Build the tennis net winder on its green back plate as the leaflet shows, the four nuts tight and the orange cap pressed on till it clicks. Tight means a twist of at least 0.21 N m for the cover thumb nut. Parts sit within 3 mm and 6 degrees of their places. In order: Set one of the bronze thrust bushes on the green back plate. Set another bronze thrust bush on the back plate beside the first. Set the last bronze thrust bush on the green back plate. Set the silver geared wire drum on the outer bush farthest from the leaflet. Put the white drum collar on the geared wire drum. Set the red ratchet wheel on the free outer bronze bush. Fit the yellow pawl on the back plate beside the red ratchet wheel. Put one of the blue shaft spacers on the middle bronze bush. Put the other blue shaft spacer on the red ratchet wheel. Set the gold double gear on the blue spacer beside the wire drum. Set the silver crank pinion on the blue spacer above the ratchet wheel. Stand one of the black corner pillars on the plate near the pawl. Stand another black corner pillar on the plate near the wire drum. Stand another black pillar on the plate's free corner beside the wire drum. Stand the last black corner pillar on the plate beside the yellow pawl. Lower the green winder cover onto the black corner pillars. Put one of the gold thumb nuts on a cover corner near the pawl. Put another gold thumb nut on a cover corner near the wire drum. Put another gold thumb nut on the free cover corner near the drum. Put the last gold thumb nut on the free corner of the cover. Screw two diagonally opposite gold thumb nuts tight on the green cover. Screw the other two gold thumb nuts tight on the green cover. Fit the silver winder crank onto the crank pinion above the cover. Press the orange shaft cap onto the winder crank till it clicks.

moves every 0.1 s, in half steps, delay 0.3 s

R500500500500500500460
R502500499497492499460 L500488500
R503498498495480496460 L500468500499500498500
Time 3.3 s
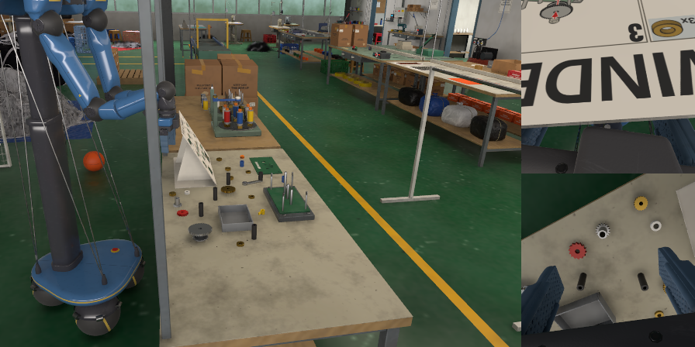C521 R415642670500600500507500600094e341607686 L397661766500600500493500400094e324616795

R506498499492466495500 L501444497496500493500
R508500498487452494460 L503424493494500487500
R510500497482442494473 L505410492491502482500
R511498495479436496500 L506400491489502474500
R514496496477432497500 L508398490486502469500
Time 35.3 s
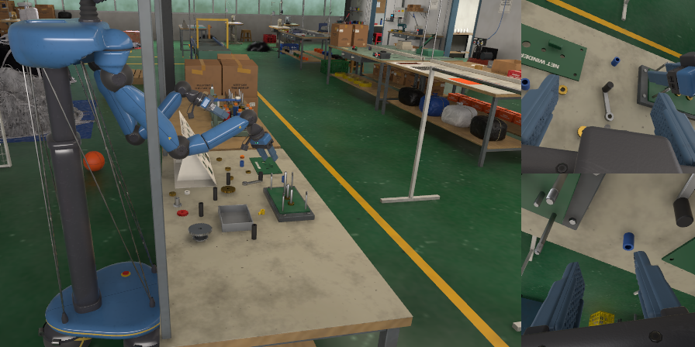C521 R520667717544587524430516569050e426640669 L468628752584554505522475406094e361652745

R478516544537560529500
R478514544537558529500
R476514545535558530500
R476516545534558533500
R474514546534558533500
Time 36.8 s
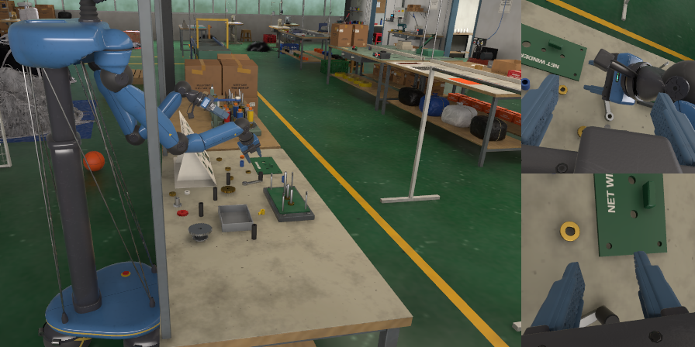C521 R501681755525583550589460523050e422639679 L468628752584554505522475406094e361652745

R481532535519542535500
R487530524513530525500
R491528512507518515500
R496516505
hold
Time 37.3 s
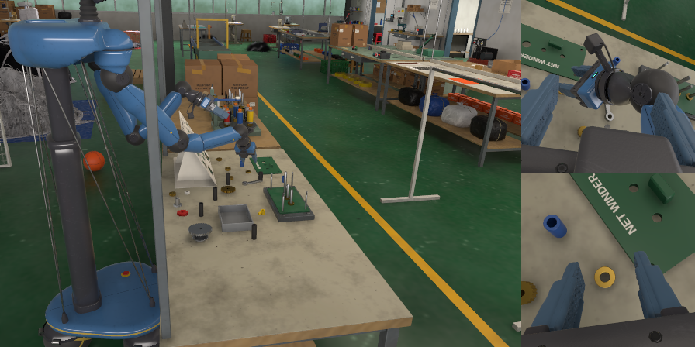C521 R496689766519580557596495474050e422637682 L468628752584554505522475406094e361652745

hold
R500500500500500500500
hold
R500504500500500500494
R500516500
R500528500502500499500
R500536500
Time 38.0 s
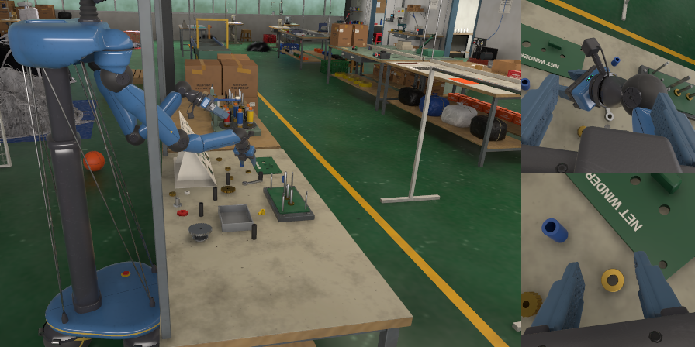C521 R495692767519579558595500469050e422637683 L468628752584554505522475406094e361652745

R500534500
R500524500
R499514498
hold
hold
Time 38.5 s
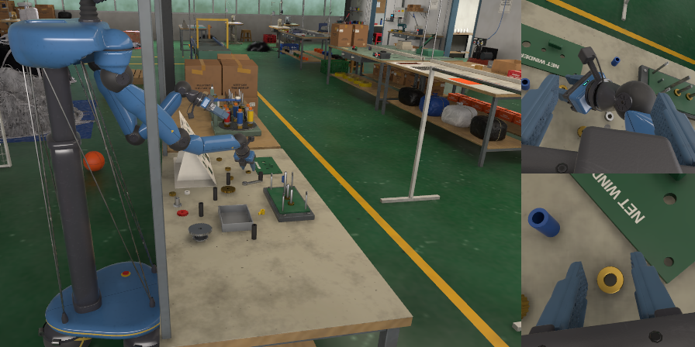C521 R495699767519579558595500469044e423636684 L468628752584554505522475406094e361652745

R500500500500500500460
R500500500500500500460
R500500500500500500460
hold
R498498501500500500460
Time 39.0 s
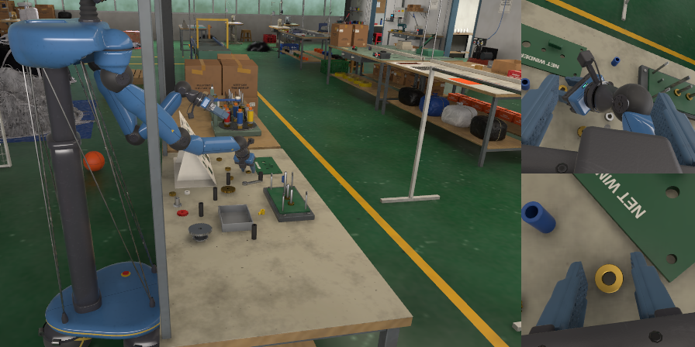C521 R495701767519579558595500469044e424635684 L468628752584554505522475406094e361652745

hold
hold
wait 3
R502480496500502500500
R505460490
R518452468498508501500
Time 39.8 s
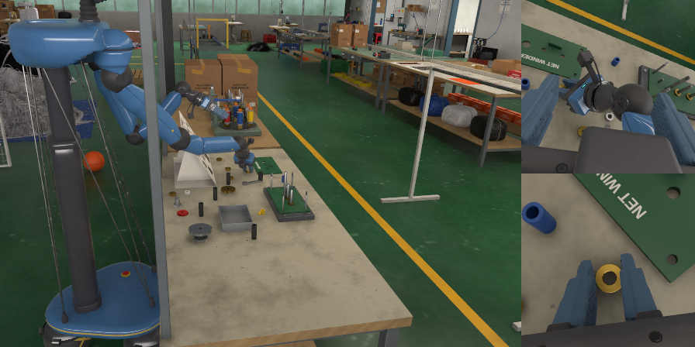C521 R495701767519579558595500469026e423635684 L468628752584554505522475406094e361652745

R531450444499514503500
R542452423498518501500
R546458414497520502500
R551460410497520502500
R551462410498520501500
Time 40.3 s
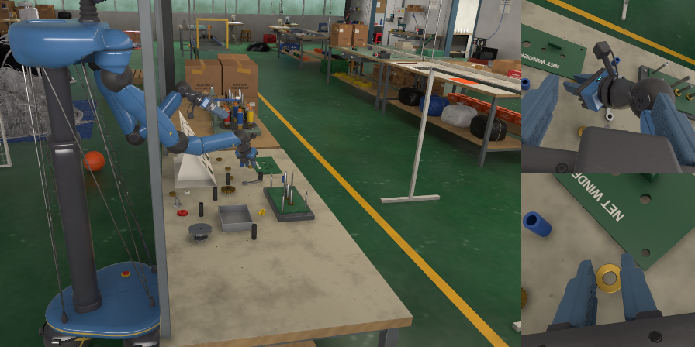C521 R499691760522579557593500463026e422639680 L468628752584554505522475406094e361652745

R550464409498522501500
R550464409498522501500
R551462410499522498500
R551460410499522498500
R551462410500522500500
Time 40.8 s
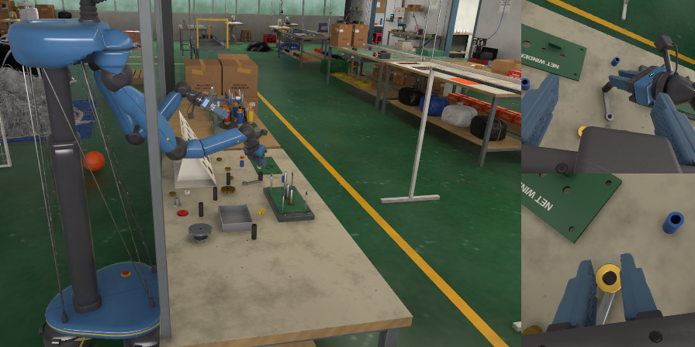C521 R512680735532581550584501445026e423642670 L468628752584554505522475406094e361652745

R550462409500522500500
R550464409501522497500
R551464410501522497500
R546472418502520499500
R540482427502518499500
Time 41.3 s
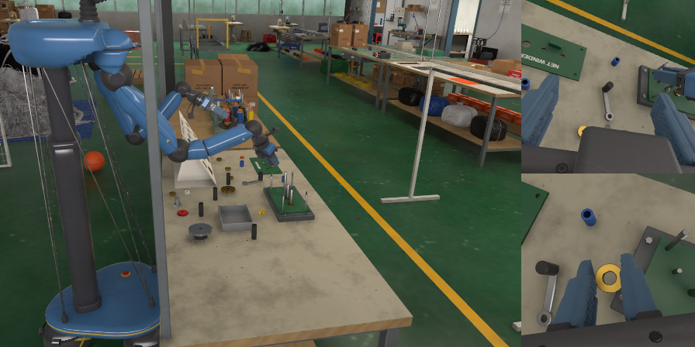C521 R526670710542581542570500429026e427641662 L468628752584554505522475406094e361652745

R528498446501512497500
R518508468501508497500
R508508486
hold
hold
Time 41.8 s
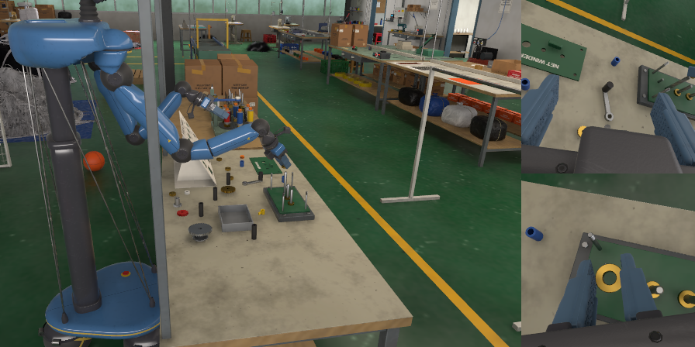C521 R537664689550579535557500418026e432639656 L468628752584554505522475406094e361652745

hold
hold
R498500501
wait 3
R498506501
R498514501500498500500
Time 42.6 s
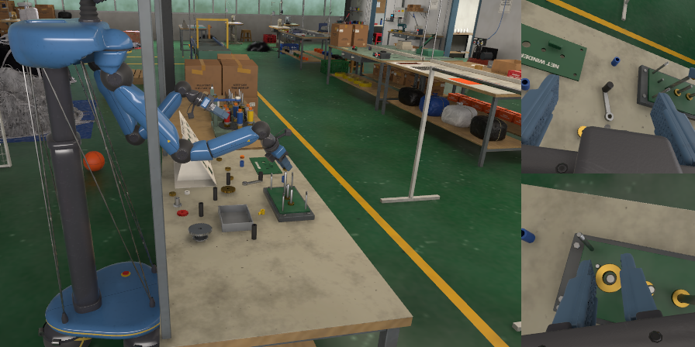C521 R538665687551579534556500417026e432639655 L468628752584554505522475406094e361652745

R498518501
R500520500
R500530500
R499540498
R497548499
R500552500
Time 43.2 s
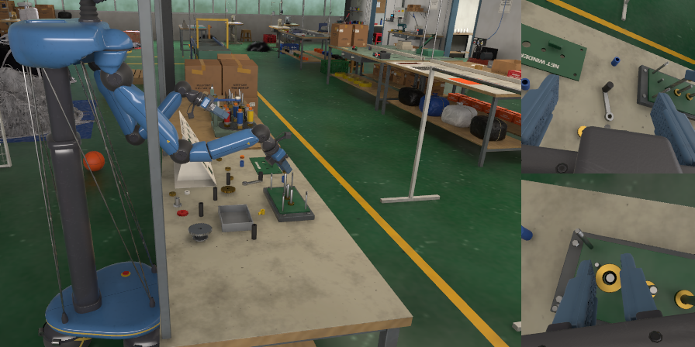C521 R538669687550579535557500418026e431639655 L468628752584554505522475406094e361652745

R500552500
R499552498
R499548498
R500544500
R498532501
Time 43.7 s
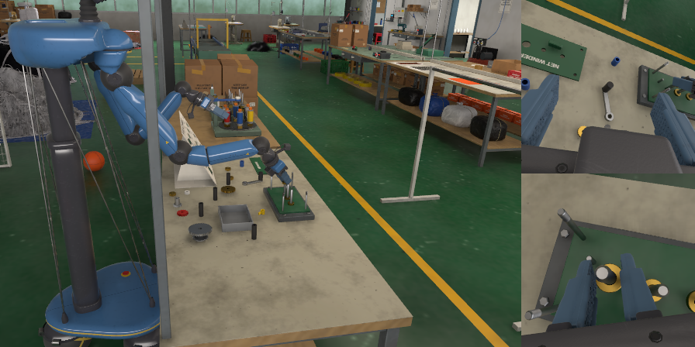C521 R538683687550579535557500418026e430640655 L468628752584554505522475406094e361652745

R498518501
R500508500
hold
hold
hold
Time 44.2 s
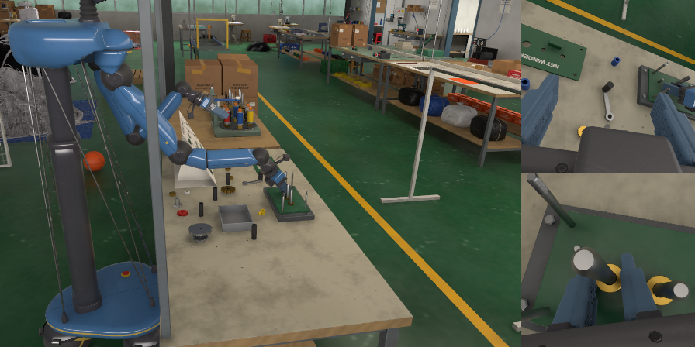C521 R538693687550579535557500418026e430640655 L468628752584554505522475406094e361652745

R499498498500500500515
R497498499500500500508
R498500501
hold
R500488500
R500470500
R500448500
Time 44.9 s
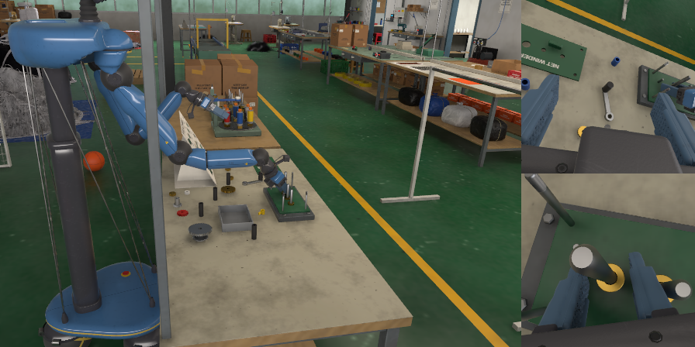C521 R538694687550579535557500418036e430640655 L468628752584554505522475406094e361652745

R500426500
R500410500
R499400498
R484418482498502501540
R454462451498504501540
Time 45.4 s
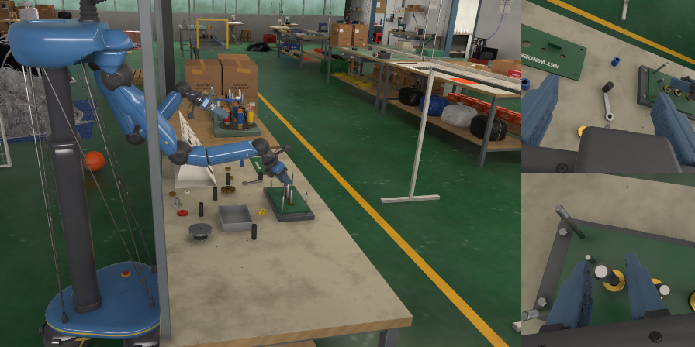C521 R538680687550579535557500418034e429641655 L468628752584554505522475406094e361652745

R433498428499506503540
R428512420499506503540
R427518423499506503540
R427522423499506503539
R427522423499506503500
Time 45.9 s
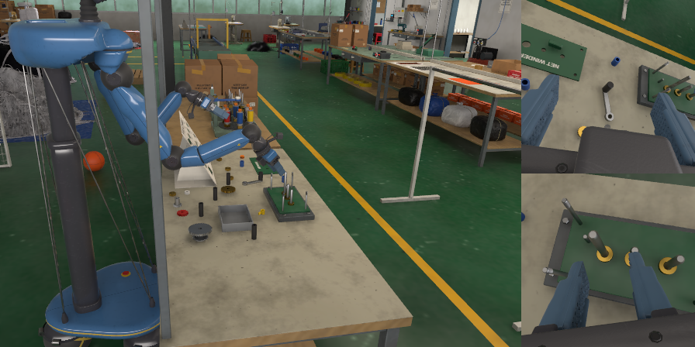C521 R527667676551580532553500415048e424645651 L468628752584554505522475406094e361652745

R427522423499506503500
R427520423499508503500
R428520420498508504500
R426520421498506504500
R427522423499506503500
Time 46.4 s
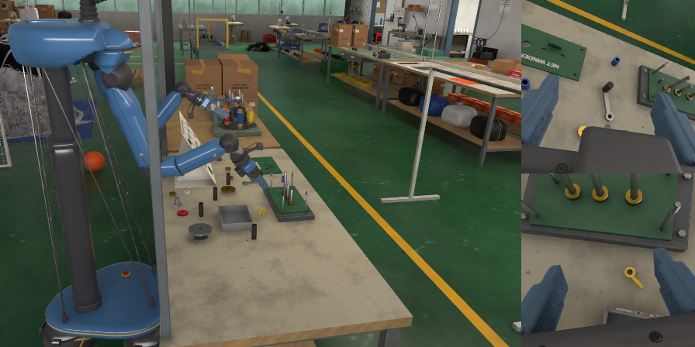C521 R507672655552581529548500412092e405653645 L468628752584554505522475406094e361652745

R427522423499506503500
R427522423499506503500
R429520422499508503500
R429520422497508502500
R427520423497506502500
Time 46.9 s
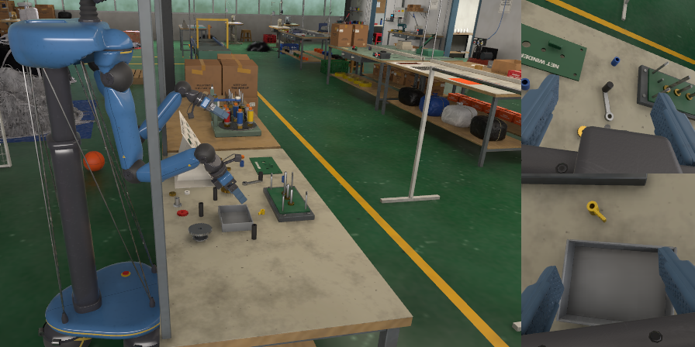C521 R487677633551582525543501410094e388657643 L468628752584554505522475406094e361652745

R427520423499506503500
R432520427499508503500
R438518432
R451514446498504501500
R464512461499504503500
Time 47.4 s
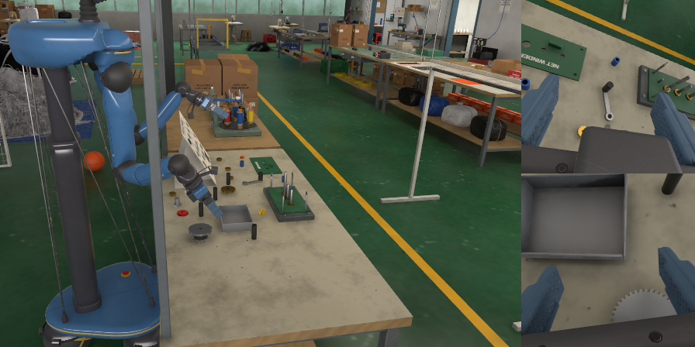C521 R467682612552583521537500407094e377657647 L468628752584554505522475406094e361652745

R479508477499504503500
R492504491
hold
hold
hold
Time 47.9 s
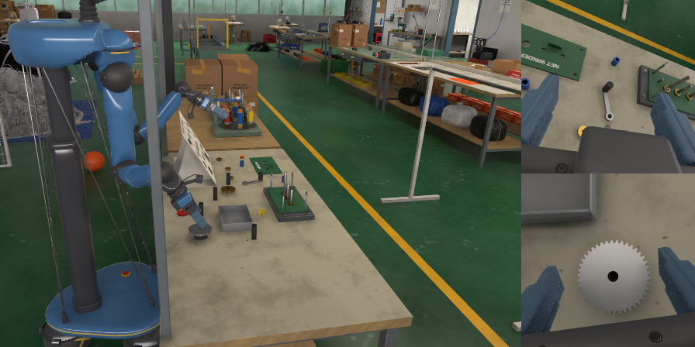C521 R457685601552584518533500406094e376657648 L468628752584554505522475406094e361652745

R500512500
R499526498
R499534498
R500538500
R500532500
R500522500
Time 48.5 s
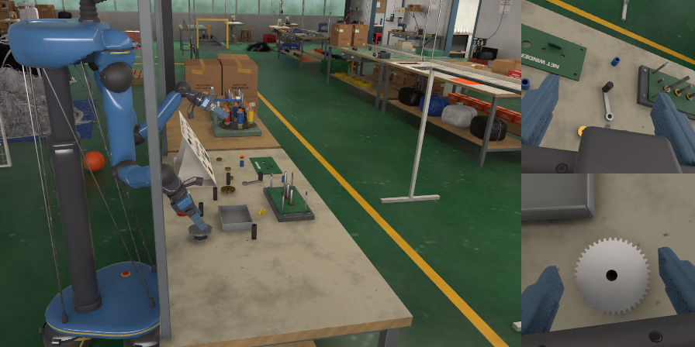C521 R457688601551584518533500406094e375657649 L468628752584554505522475406094e361652745

hold
R498502501
R498500501500500500460
R500500500500500500460
R500500500500500500460
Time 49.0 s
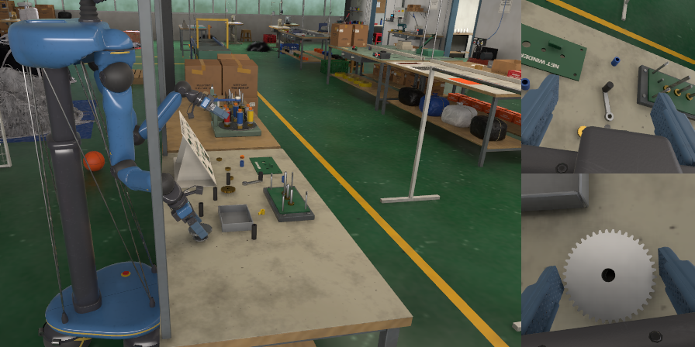C521 R457695601551584518533500406094e375657650 L468628752584554505522475406094e361652745

hold
R500498500500500500460
R500498500500500500490
R500498500500500500490
R500498500500500500490
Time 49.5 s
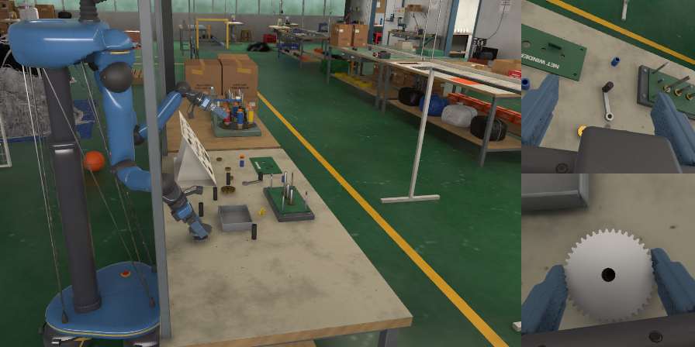C521 R457696601551584518533500406081e374657650 L468628752584554505522475406094e361652745

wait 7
R500480500
R505462504500498500500
R525450518500494500500
R547446535500492500500
R564452548500488500500
R575460555500486500500
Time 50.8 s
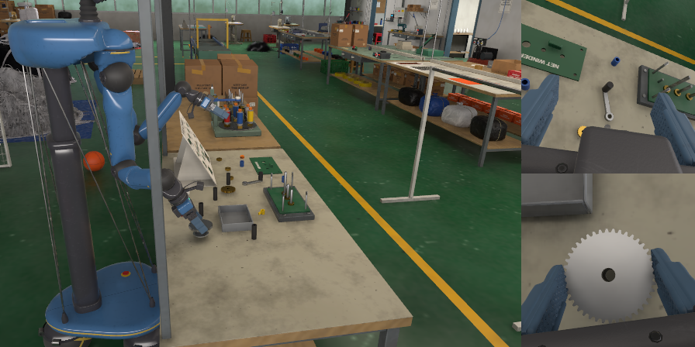C521 R458690602551584518534500406081e375657649 L468628752584554505522475406094e361652745

R579466557500486500500
R580466559500486500500
R580466559500486500500
R580468559500486500500
R580470559500484500500
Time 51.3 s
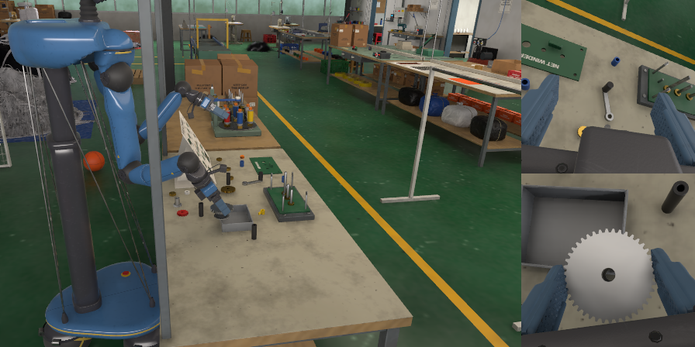C521 R478679616548585524545500411081e384657642 L468628752584554505522475406094e361652745

R580468559502484499500
R580468559502486499500
R580468559500486500500
R580468559501486497500
R579468557501486497500
